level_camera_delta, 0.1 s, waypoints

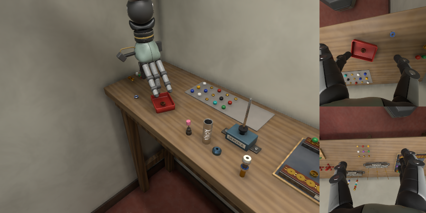R 422 186 -82, 0 100 0, -67 0 74, 126, tips 0 -75 145, 23 74 147, 0 74 147, -23 74 147. L -59 355 600, 2 100 -3, -44 4 90, 105, tips 0 63 145, 23 -101 131, 0 -60 147, -23 -103 129. Base. Camera 442, -5 61 79, 100 7 0

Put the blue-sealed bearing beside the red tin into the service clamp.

R500500500500500500500 L448502529501527500480t500492500i500498499m500514500r500499500 B500500500
